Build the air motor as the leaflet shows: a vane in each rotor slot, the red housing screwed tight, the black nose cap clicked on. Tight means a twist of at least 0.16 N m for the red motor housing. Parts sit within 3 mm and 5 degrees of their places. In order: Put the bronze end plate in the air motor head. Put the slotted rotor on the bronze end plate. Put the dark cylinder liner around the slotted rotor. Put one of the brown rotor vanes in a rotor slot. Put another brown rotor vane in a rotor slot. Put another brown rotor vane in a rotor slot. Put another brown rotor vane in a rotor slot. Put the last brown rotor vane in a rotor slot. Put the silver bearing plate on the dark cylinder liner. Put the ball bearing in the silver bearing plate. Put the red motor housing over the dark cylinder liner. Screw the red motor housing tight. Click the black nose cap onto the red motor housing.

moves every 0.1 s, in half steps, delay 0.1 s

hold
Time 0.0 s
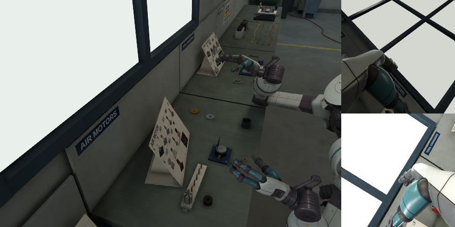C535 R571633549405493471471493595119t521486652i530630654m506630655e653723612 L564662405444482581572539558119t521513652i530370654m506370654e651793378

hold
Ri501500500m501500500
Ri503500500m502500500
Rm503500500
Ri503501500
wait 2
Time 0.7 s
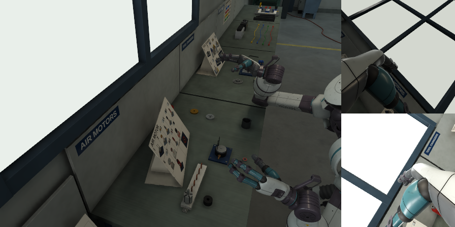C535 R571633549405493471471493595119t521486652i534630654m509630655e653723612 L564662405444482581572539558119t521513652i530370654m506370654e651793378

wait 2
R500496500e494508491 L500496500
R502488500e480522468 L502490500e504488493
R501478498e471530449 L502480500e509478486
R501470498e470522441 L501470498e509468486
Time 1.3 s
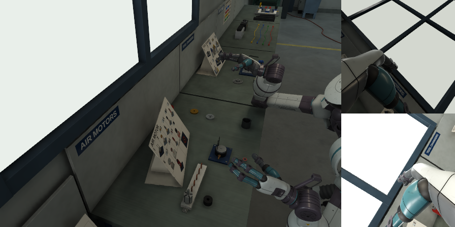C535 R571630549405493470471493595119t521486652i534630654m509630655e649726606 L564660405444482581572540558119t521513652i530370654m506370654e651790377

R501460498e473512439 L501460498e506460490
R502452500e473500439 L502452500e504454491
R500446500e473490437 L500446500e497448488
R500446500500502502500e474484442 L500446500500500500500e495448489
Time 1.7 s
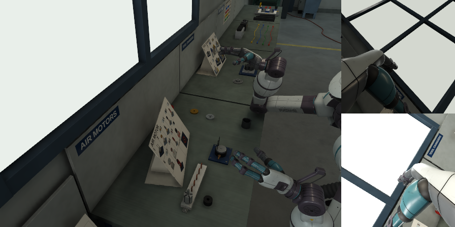C535 R571620549405493470471493595119t521486652i534630654m509630655e644726593 L564650405444482581572540558119t521513652i530370654m506370654e651781374

R500448498e480480449 L500448500e496452493
R500452500e486476458 L500454500e499454496
R500454500e489474462 L500454500e501456498
R502454500e491474463 L500454500e502456500
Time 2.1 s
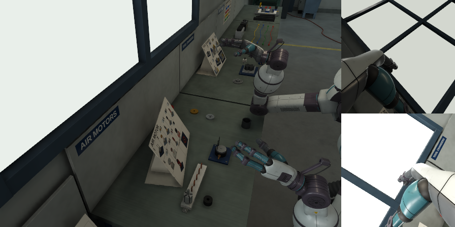C535 R571610548405493471471492595119t521486652i534630654m509630655e641721584 L564640405445482581572540557119t521513652i530370654m506370654e651770373

R502454500e494472465 L502452500500500502500e502456500
R500454498e492470465 L502454500e500456500
R500456500e494470466 L500456500e500458500
R502454500e494468466 L500454500e498456500
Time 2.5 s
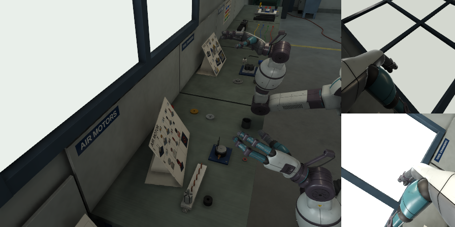C535 R572600548405492471471492595119t521486652i534630654m509630655e639714577 L565630405445482581571540558119t521513652i530370654m506370654e651761373

R502454500e496468468 L500456500e502456501
R500454500e498468466 L502456500e502456501
R500452500500500502500e498466466 L502454500e502454501
R500456500e500468467 L500456500e505456503
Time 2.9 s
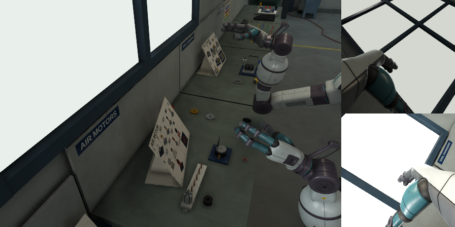C535 R572590548405492470471492595119t521486652i534630654m509630655e639707570 L565620404445481581571540558119t521513652i530370654m506370654e651751373

R502456500e503466468 L500458500e505456505
R502456500e501464463 L500454500e503454505
R501454498e503464462 L502454500e505454505
R501456498e505464460 L502456500e510454506
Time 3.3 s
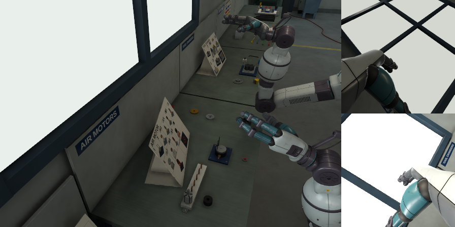C535 R572580548405492470471492595119t521486652i534630654m509630655e639700563 L565611405445481581571540558119t521513652i530370654m506370654e652742374

R500458500e508466457 L502458500e512454507
R500456500e509464453 L500456500e512452507
R498460500e512466448 L498460500e514454507
R496468501e518472444 L498468500e521458509
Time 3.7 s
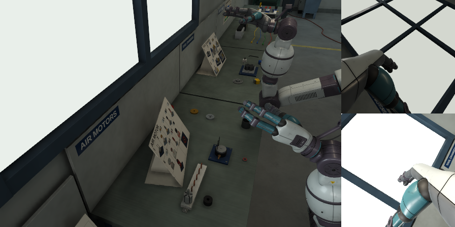C535 R572571548405492470471492595119t521486652i534630654m509630655e641692553 L565602405445481581571540558119t521513652i530370654m506370654e654732376

R496480501500502498500e524480445 L498478500e528464512
R495492503e518490444 L496488501500500498500e522476507
R492506502500500498500e504502450 L494500501e512488499
R492512502e496508468 L494508501
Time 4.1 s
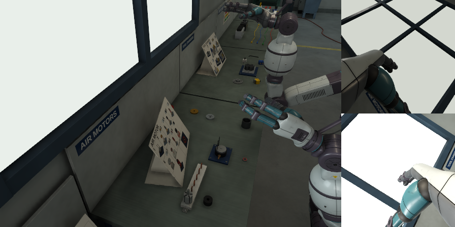C535 R571570549405493470471492595119t521486652i534630654m509630655e646691542 L564600405445482581572540557119t521514652i530370654m506370654e659727377

hold
R502490500 L502492500500500500500
hold
R504498501
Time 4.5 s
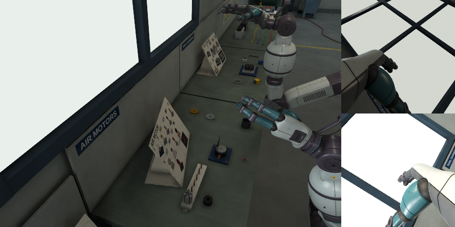C535 R570570549405493470471492595119t521486652i534630654m509630655e645691541 L564600405445482581572539557119t521513652i530370654m506370654e658727377

R511516514501494494500e516502550
R518538531505486485500e541506612
R524556550509478477500e560506646
R528564557510474473500e561508625
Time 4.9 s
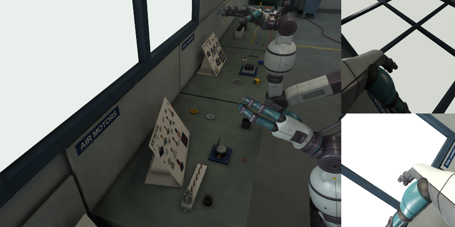C535 R573578553407502463463492592119t521486652i534630654m509630655e652692558 L564600404445482581572539557119t521513652i530370654m506370654e659727377

R530570559513470470500e559508601
R530572557519462467500
R530578559524458461500
R531576562526458463500
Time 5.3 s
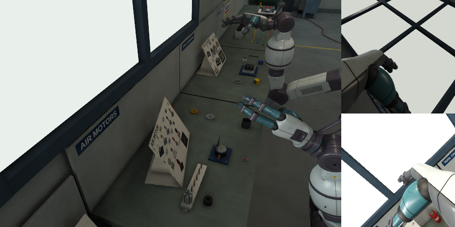C535 R579595564422528444440493579119t521486652i534630654m509630655e664694578 L564600404445482581572539557119t521513652i530370654m506370654e658727377

R531574562529458464500
R528574559533456465500
R526572556536456469500
R525570554537458473500
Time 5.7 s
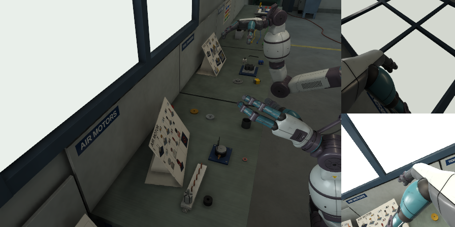C535 R586611576451557434417494556119t521486652i534630654m509630655e675690595 L564600405445482581572540557119t521513652i530370654m506370654e658727377

R524570550537458475500e555468567
R526570547540458478500e579454588
R526572549541458482500e595446595
R529576553541460484500e599442587
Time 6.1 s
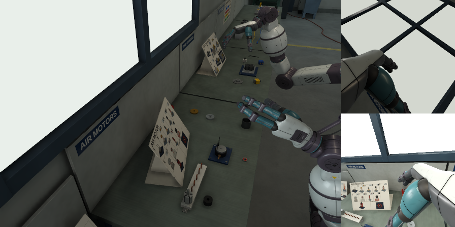C535 R592628586480580444404495527119t521486652i534630654m509630655e690682611 L564600405445482581572539557119t521513652i530370654m506370654e658727377

R531576550542460488500e581454563
R530578548543458492500
R530584548544458496500
R531584550543462498500
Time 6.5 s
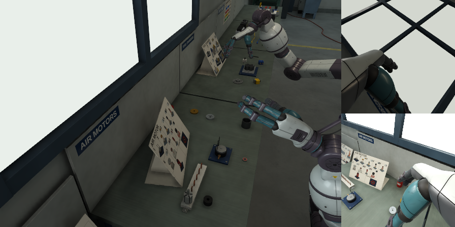C535 R599645597499595469400497496119t521486652i534630654m509630655e704676621 L564600405445482581572539557119t521514652i530370654m506370654e659727377

R532584550541464500500
R533578545535470502500
R530566538528476504500
R522554532519482502500
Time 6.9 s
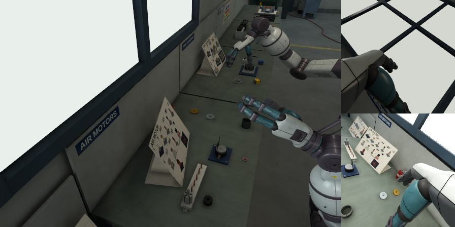C535 R606662608501600494404499473119t521486652i534630654m509630655e716678624 L564600405445482581572540557119t521514652i530370654m506370654e658727377

R514538523513486501500
R507520511
R502506501502498501500
hold
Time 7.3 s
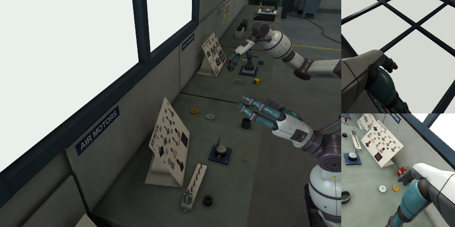C535 R608667611500600499406500467119t521486652i534630654m509630655e721679625 L564600405445482581572539557119t521513652i530370654m506370654e658727377

hold
R500498500
B500502500
B500506500
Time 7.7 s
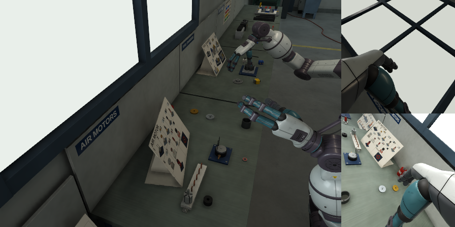C535 R608667611500600500406500467119t521486652i534630654m509630655e721679625 L564599405445482581572540557119t521514652i530370654m506370654e658727377

B501509499
B501512499
B502516499
B502519499
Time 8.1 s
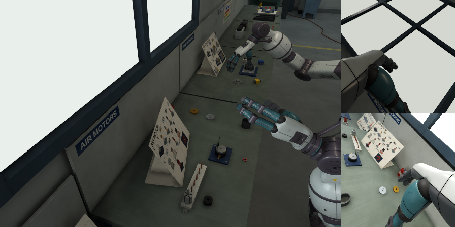C535 R606667607500600500405500467119t521486652i534630654m509630655e719679620 L562599401445482581572540557119t521513652i530370654m506370654e656727372

B502522498
B502524498
B502527498
B502529498
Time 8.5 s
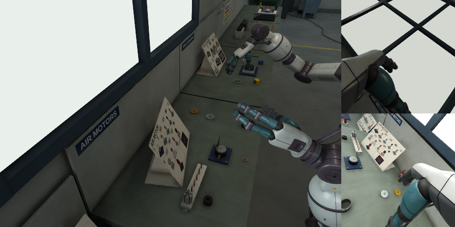C535 R603667599500600500405500468119t521486652i534630654m509630655e716679611 L557599393445482582572540557119t521513652i530370654m506370654e652727364

B503532498
B503534497
B503535497
B503537497
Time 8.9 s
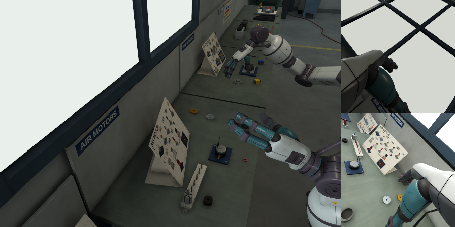C535 R598667587500600500405500469119t521486652i534630654m509630655e711679599 L551600381446482582573539556119t521513652i530370654m506370654e645727352

B504538497
B504540497
B503540497
B503541497
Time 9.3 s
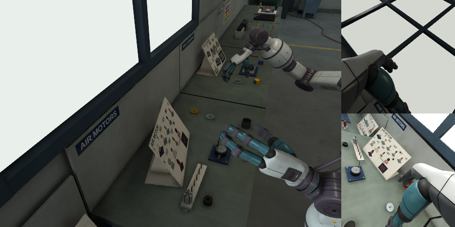C535 R592667573500600500405500470119t521486652i534630654m509630655e706679584 L544600368446482583573539556119t521513652i530370654m506370654e638727337

B504541497
B504541497
B503541497
B503540497
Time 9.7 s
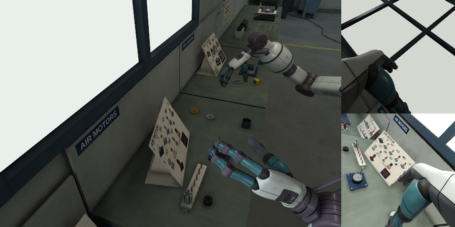C535 R586667559500600500404500470119t521486652i534630654m509630655e700679568 L536600354447482583574539555119t521513652i530370654m506370654e629727323

B504539497
B504538497
B503537497
B503535498
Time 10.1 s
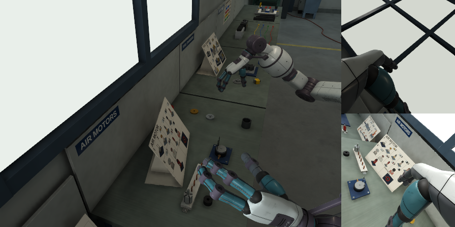C535 R580667545500600500404500471119t521486652i534630654m509630655e694679554 L528600341448482584574539554119t521513652i530370654m506370654e622727309

B503533498
B503531498
B502529498
B502527498
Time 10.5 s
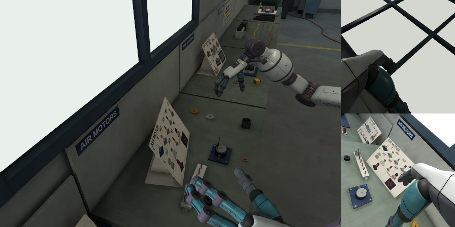C535 R575667534500600500404500472119t521486652i534630654m509630655e689679542 L522600330448482584574539554119t521513652i530370654m506370654e615727297

B502524498
B502521498
B502518499
B501515499
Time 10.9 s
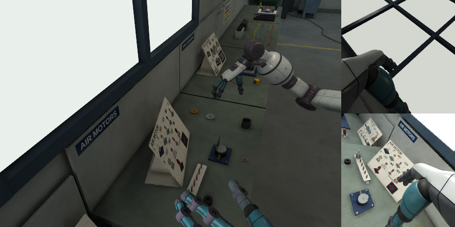C535 R572667526500600500404500472119t521486652i534630654m509630655e686679534 L518600322449482584575539554119t521513652i530370654m506370654e611727290

B501511499
B501508499
B500505500
hold
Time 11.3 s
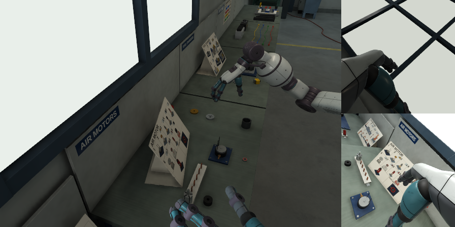C535 R571667523500600500404500472119t521486652i534630654m509630655e685679531 L516600319449482584575539553119t521513652i530370654m506370654e609727286

hold
hold
hold
hold
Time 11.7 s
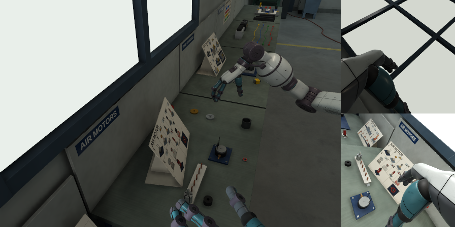C535 R571667523500600500404500472119t521486652i534630654m509630655e685679531 L516599319449482584575540554119t521514652i530370654m506370654e609727286

hold
hold
hold
R493518525500508500500t500501500i500499500m500499500
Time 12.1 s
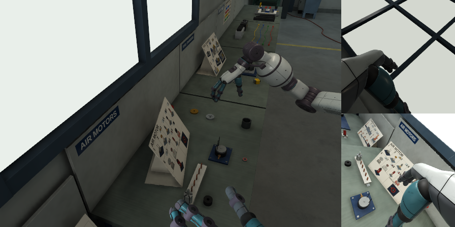C535 R571667523500600500404500472119t521486652i534630654m509630655e685679531 L516600319449482584575539554119t521514652i530370654m506370654e609727286

R481538549500516500500t500504501i500496501m500496500
R474558573500526500500t500507501i500493501m500492500
R468564582500532500500t500509501i500491501m500490500
R468568589500538500500t500510500i500490500m500490500
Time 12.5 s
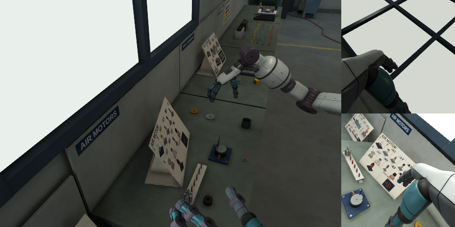C535 R566677536500600499401500489108t522494653i534622655m509623654e685681530 L516600319449482584575539554119t521514652i530370654m506370654e609727286

R467570591502542501500t500510500i500490500m500490500
R467570591502546501500t500511500i500490500m500489500
R467572591502548501500t500511500i500490500m500489500
R467570591502548501500t500511500i500489500m500489500
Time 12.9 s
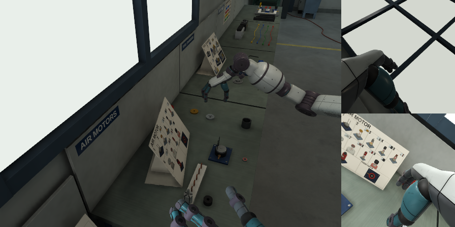C535 R559691555501600498402501520082t522507653i534609655m509609654e683685528 L516599319449482584575539554119t521513652i530370654m506370654e609727286

R465570592504548501500t500511500i500489500m500489500
R465570592504550501500t500504500i500499500m500498500
R467570591504550501500t501515499i499494500m500493499
R466570589504548501500t500499500i500498500m500498500
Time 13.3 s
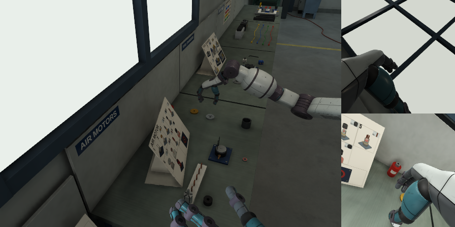C535 R551706574501600498415502553063t522518653i534601655m509601654e675687524 L516600319449482584575539554119t521514652i530370654m506370654e609727286

R464570590504546501500t500501500i500496500m500497500
R466570589504544501500
R467568587504540501500
R469562580504534501500
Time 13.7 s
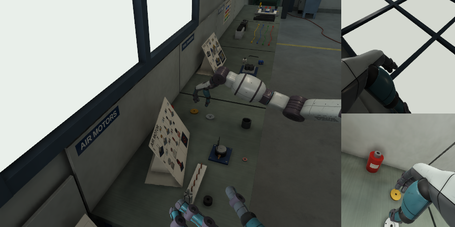C535 R544721592501600498435502576059t522518653i534597655m509598654e660686520 L516600319449482584575539554119t521513652i530370654m506370654e609727286

R473554571504528501500
R479542556504522501500
R483532542504516501500
R490518524504510501500
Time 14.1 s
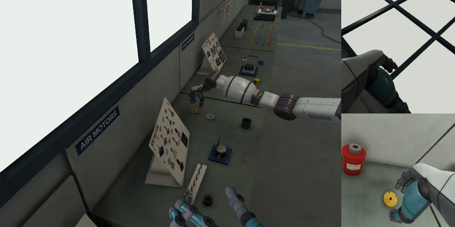C535 R539730604500600498448502586059t522518653i534597655m509598654e647680517 L516600319449482584575539554119t521514652i530370654m506370654e609727286

R497506509
hold
hold
R493520511
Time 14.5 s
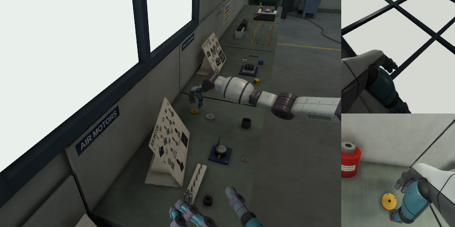C535 R539731605500600500450500587059t522518653i534597655m509598654e646679516 L516600319449482584575539554119t521514652i530370654m506370654e609727286

R487542519
R486550517502500501500
R493544512
R498536507
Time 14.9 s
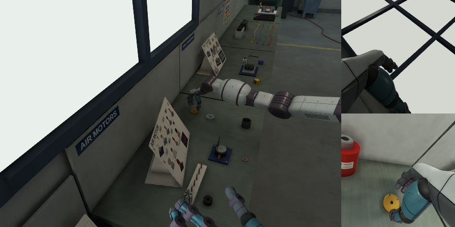C535 R537740608500600500450499587059t522518653i534597655m509598654e640676514 L516600319449482584575539554119t521513652i530370654m506370654e609727286

R501526502
R500514500
hold
hold
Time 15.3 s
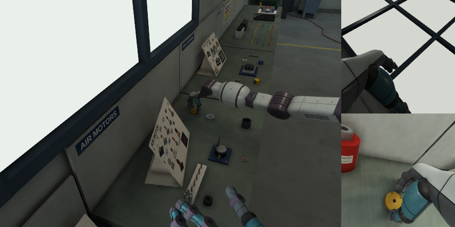C535 R537743609499600501450499587059t522518653i534597655m509598654e638676513 L516600319449482584575539554119t521513652i530370654m506370654e609727286

hold
R500508500499500498500
R500516500498502499500
R500516500
R500512500
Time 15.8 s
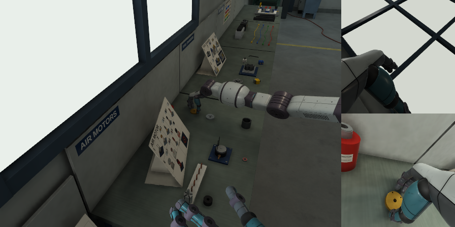C535 R537745609500600500451500587059t522518653i534597655m509598654e636674512 L516600319449482584575539554119t521514652i530370654m506370654e609727286

R500510500
R500508500
hold
hold
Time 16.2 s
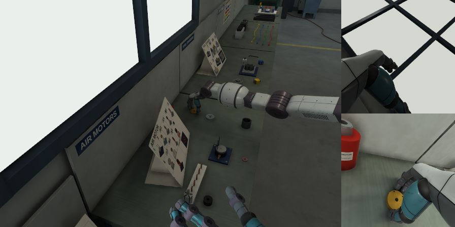C535 R537747609500600500451500587059t522518653i534597655m509598654e635674512 L516599319449482584575540554119t521514652i530370654m506370654e609727286

Rt499500500
Rt499499500
Rt500501500i500498499m500499500
Rt500504500i500495499m500495500
Ri500495500
Rt500504500i500496500m500495500
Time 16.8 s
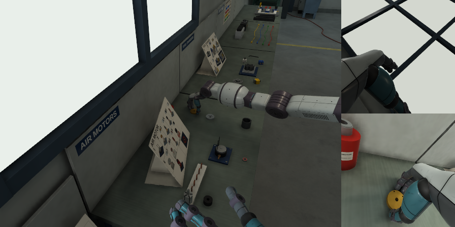C535 R537747608500600500451500587055t522519653i534594654m509595654e635674512 L516600319449482584575539554119t521514652i530370654m506370654e609727286

Rt500499500i500501500m500495500
Rt500499500m500499500
Rt500510499i499496500m500497499
Rt501520497i499490499m500493498
Rt502528495i499487498m500489497
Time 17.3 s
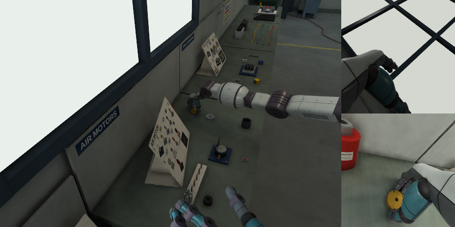C535 R537747608500600500451500587050t521521653i533593654m509591654e635674512 L516600319449482584575539554119t521513652i530370654m506370654e609727286

hold
Rt502527495i499486498m500488497
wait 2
R501502502
R501500502
R501498502
R500498500
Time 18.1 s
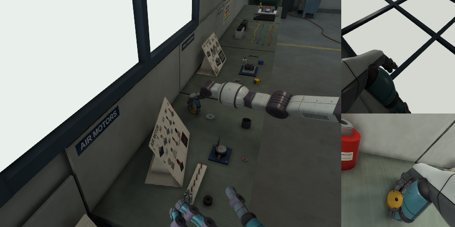C535 R537746609500600500451500587048t521522653i534592655m509590654e636674512 L516600319449482584575539554119t521514652i530370654m506370654e609727286

R500496500
R501504498t502514497i499494499m500494498
R500502500
R500500500t502515496i499494498m499492497
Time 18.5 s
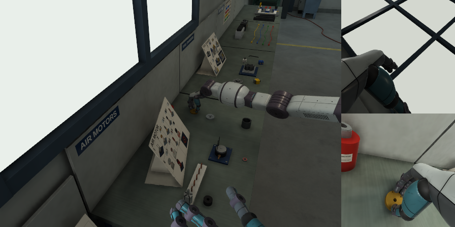C535 R537745609500600500451500587033t522532652i533585654m509588654e637675513 L516600319449482584575539554119t521513652i530370654m506370654e609727286

R500498500
R500494500t501513497i499495499
R498492501t501508498i500498499m500495498
R498492499
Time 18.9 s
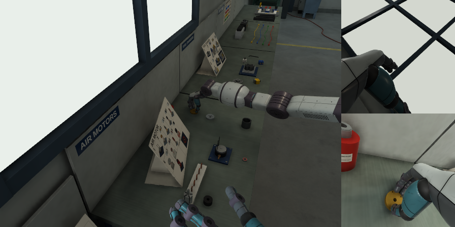C535 R537745609500600500451500587033t522532652i533585654m508587654e637675513 L516600319449482584575539554119t521513652i530370654m506370654e609727286

R499492498t501509497i500497499
R502492499t500508498
R500488500t500510498i499493499m500492499
R501484498t500510498i499492499m500492499
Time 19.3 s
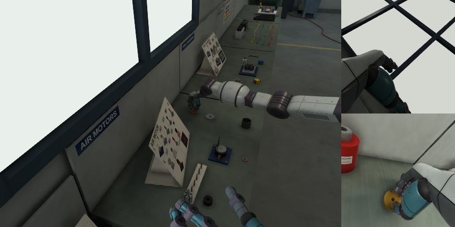C535 R537743609500600500451500587022t523540650i533582653m508583652e638675513 L516599319449482584575540554119t521513652i530370654m506370654e609727286

R502480493500498500500t499491504i501504502m501503503
Rt498491504i501504502m501504503
Rt499494504i501501502m501500503
Rt500503501
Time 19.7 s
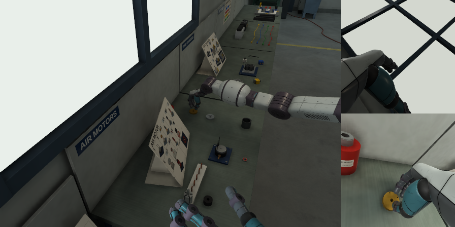C535 R537740608500600500450500587024t521537653i534582654m509582654e640677514 L516599319449482584575540554119t521514652i530370654m506370654e609727286

Rt500505500i500496500m500495500
Rt500506500i500495500m500494500
Rt500505500i500495500m500494500
Rt500505500i500495500m500494500
